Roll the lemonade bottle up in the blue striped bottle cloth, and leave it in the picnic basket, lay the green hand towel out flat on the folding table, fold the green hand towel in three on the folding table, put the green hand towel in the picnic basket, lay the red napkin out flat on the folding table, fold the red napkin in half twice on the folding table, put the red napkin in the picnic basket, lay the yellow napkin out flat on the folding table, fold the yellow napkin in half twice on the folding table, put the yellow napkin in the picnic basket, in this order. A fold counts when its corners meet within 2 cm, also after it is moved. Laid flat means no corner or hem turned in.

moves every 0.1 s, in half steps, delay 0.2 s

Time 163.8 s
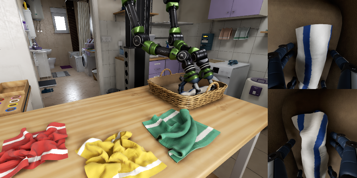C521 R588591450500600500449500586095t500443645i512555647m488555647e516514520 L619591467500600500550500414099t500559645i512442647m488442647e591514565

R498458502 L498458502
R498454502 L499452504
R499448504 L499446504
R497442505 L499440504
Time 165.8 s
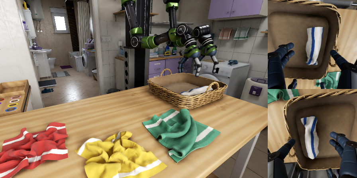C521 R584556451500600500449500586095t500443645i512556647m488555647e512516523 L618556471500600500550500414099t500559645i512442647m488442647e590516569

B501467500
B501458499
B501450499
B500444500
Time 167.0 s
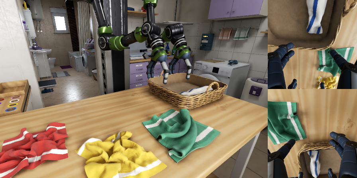C521 R530556418500600500449500586095t500443645i512556647m488555647e461516492 L564556438500600500550500414099t500559645i512442647m488442647e539516538

B501455499
B501463500
L505498505500498500500 B500472500
B500481500
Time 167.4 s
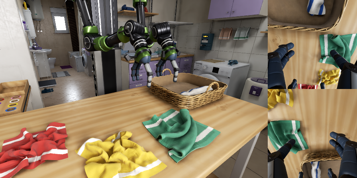C521 R511556407500600500450500586095t500443645i512556647m488555647e441516481 L545556426500600500550500413099t500559645i512442647m488442647e520516526

L503498506 B500491500
hold
hold
hold
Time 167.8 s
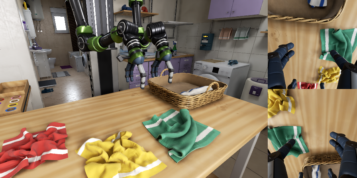C521 R506556403500600500450500586095t500443645i512556647m488555647e434516476 L539556423500600500551500414099t500559645i512442647m488442647e513516522

hold
hold
hold
R496506501e502506498 L496506501e502506498
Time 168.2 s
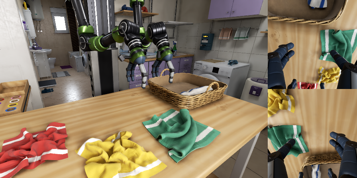C521 R507556404500600500450500586095t500443645i512556647m488555647e434516476 L540556424500600500551500414099t500559645i512442647m488442647e513516522

R500520502e502522498 L498522502e502522498
R501540504e502540498 L501540504e502540498
R501556504e502552498 L501556504e502552498
R500562502e502556498 L500562502e502556498
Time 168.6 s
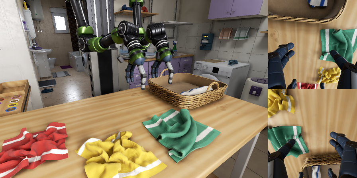C521 R506558404500600500450500586095t500443645i512556647m488555647e434517476 L539558423500600500551500414099t500559645i512442647m488442647e513517522

R498560500e502556498 L500560502e502556498
R498548500e504554497 L498548500e501554496
Re504538497 L498528502e501538496
hold
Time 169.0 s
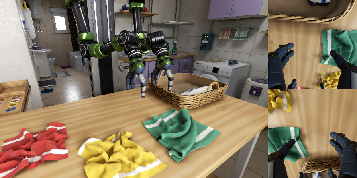C521 R506567404500600500450500586095t500443645i512556647m488555647e434526476 L540567423500600500551500414099t500559645i512442647m488442647e513525522

hold
hold
hold
R509508490t500509500i500492500m500492500 L509508494500498500500t500492500i500509500m500509500
R519514479500502500500t500512500i500488500m500488500 L518514489500496500500t500488500i500512500m500512500
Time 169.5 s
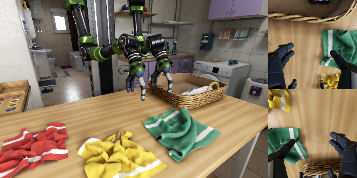C521 R506570404500600500450500586095t500443645i512556647m488555647e434530476 L540570423500600500551500414099t500559645i512442647m488442647e513530522

R527520469t500512500i500488500m500488500 L526520484500492500500t500488500i500512500m500512500
R529522467t500512500i500488500m500488500 L530520483500492500500t500488500i500512500m500512500
R529522467500502500500t500512500i500488500m500488500 L528522483500492500500t500488500i500512500m500512500
R527520469t500501500i500499500m500499500 L528520485500492500500t500488500i500512500m500512500
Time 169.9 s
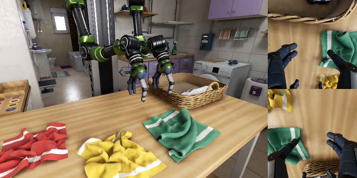C521 R508572401500600500450500587075t500454645i512546647m488546647e436529474 L542572422500600500552500415079t500549646i512452647m488452647e513530520

R526520471500504500500t500508499i500494499m500494499 L526520486498492500500t500496500i500503500m500503500
R524520472t500503500i500497500m500497500 L524520486498492500500t500488498i500509499m500509499
R522520472t500505500i500495500m500495500 L522520486498492498500t500498500i500502500m500502500
R520520474498502498500t500504500i500497500m500497500 L520522487500492498500t500488498i500510499m500510499
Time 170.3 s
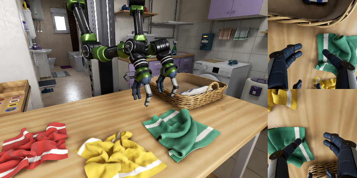C521 R513575396500600500451500587059t500462645i512538647m488538647e441527469 L546575419500600501556501417055t500536646i512464647m488464647e515528517

R518522477498504498500t500515497i500489498m500489498 L518522489500492500500t500502501i500501501m500500501
R517522479t500503500i500497500m500497500 L518522489500492500500
R515520481t500497501i500500501m500500501 L516520489500492500500
R512520484500502500500m500504501 L514520489500492500500m500499500
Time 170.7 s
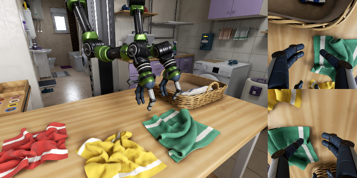C521 R517579391500600500452500588045t500470645i512532646m488532646e444524466 L550579417500600500560500420040t500528645i512471646m488471646e516527514

R510520486500502500500 L513520492500492500500
R508522488t500498500i500501500 L511520492
R506520489 L509520492
R506520489 L509520492
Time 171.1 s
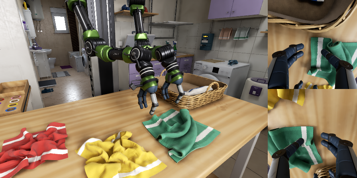C521 R519582388500600500454500589047t500468646i512531647m488532647e447522463 L553582415500600500563501422047t500533646i512469647m488468647e518525512

R505520491 L507522495
R505520491 L507520493
R505520493 L505520495
R503520493 L505520495
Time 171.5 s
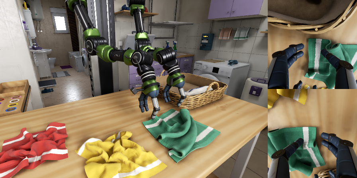C521 R520586386500600500454500589048t500467646i512532647m488532647e449520461 L554586413500600500564500423047t500533646i512469647m488468647e519524510

R503520495 L505520495
R501520496 L504520497
R502520498 L504520497
R500520498 L502520498
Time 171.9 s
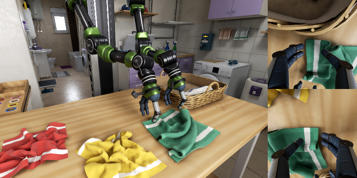C521 R521589385500600500454500589048t500467646i512532647m488532647e451518459 L555589412500600500564500423047t500533646i512469647m488468647e519523508

hold
L500506500
hold
hold
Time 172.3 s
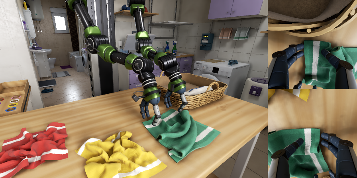C521 R522593384500600500454500589048t500467646i512532647m488532647e452517458 L556593411500600500564500423047t500533646i512469647m488468647e520523507

hold
R498502502498500498500 L498502502498500498500
R498506502 L498506502495500497500
R498508502495500497500 L498508502
R498508502495500497500 L498508502495500497500
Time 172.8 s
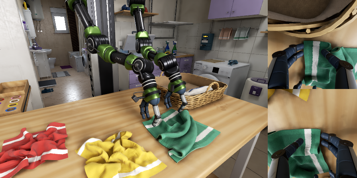C521 R522593384500600500454501589048t500467646i512532647m488532647e452517458 L556593411500600500564500423047t500533646i512469647m488468647e520523507

R499506504
hold
hold
hold
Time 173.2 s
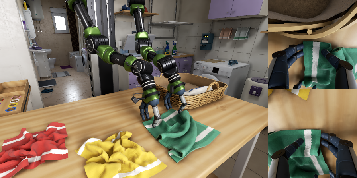C521 R522595384502600498454503589048t500467646i512532647m488532647e451518459 L556595411502600498564497423047t500533646i512469647m488468647e519523508

L498500502
R498500500 L498502502
R498504500 L498504502
R498506500 L498506502
R498506502 L498506502
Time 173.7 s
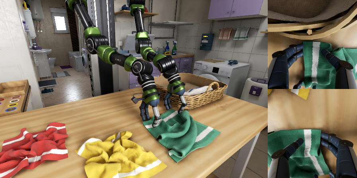C521 R522595384502600497454503589048t500467646i512532647m488532647e451518459 L556595411502600498564497423047t500533646i512469647m488468647e519523508

R498506502 L498506502
R498506502 L498506502
R498506502 L498506502
R498506502 L498508502
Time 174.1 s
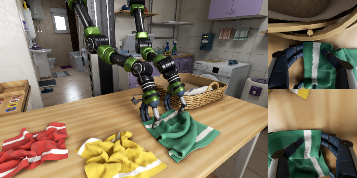C521 R522596384502600497454503589048t500467646i512532647m488532647e451517459 L556596411502600497564497423047t500533646i512469647m488468647e519523508

R498508502 L500508502
R498510502 L500510502i500499500
R498498502 L500498502
Ri500501500 Li500498500m500499500
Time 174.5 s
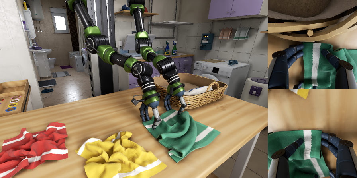C521 R522597384502600497454503589048t500467646i512532646m488532646e452517458 L556597411502600497564497423047t500533646i512469647m488468647e519523508

hold
hold
Lt500501500
hold
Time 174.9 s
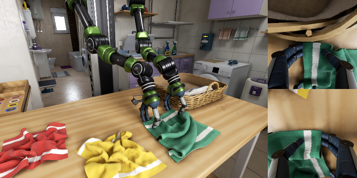C521 R522597384502600497454503589048t500467645i512532646m488532646e452517458 L556597411502600497564497423048t500533646i512468647m488468647e519523508

R498500502
R500502502 L498502502
R500504502 L498504502
R498506502
L500504502i500500499
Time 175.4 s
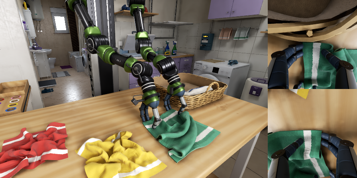C521 R522597384502600497454503589048t500467646i512532646m488532646e452517458 L556597411502600497564497423048t500533646i512468647m488468647e519523508

R498506502
Ri500500501
L500504500
Lt500501500i500500501
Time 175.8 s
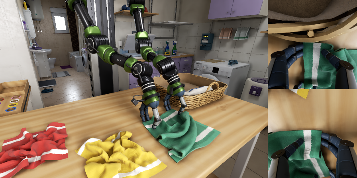C521 R522597384502600497454503589048t500467645i512532646m488532646e452517458 L556597411502600497564497423048t500533645i512468646m488468647e519523508

hold
Lm500501500
Rm500500501
Rt500501500
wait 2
R500506502t500505500i500495500m500495500 Lt500496500i500505500m500505500
R500504500 L502504500
R502504498t500505500 L504504497t500495500i500505500m500505500
R503504493t500505500i500495500m500495500 L505504495t500495500i500505500m500505500
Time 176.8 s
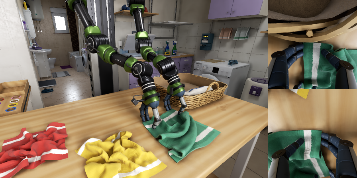C521 R522597384502600498454503589045t500469646i512531647m488531647e452517458 L556597411502600497564497423045t500532645i512469647m488469647e520523507

R503504493t500505500i500495500m500495500 L505504495i500505500m500505500
R503504493t500505500i500495500m500495500 L505506495t500496500i500505500m500505500
R501504494t500505500i500495500m500495500 L505504495t500496500i500505500m500505500
R501504494t500505500i500495500m500495500 L505504495t500496500i500504500m500505500
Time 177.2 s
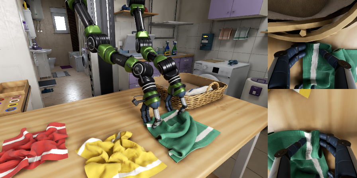C521 R522597383502600497454503589035t500474645i512526647m488527647e453516457 L557597410502600497564497423035t500527645i512475646m488475646e520522506

R501504494t500505500i500495500m500495500 L505504495t500496500i500504500m500505500
R503504493t500505500i500495500m500495500 Li500504500m500505500
Rt500504500i500495500m500495500 L505504495t500497500i500504500m500504500
R501504496t500504500i500495500m500495500 Lt500497501i500504500m500504500
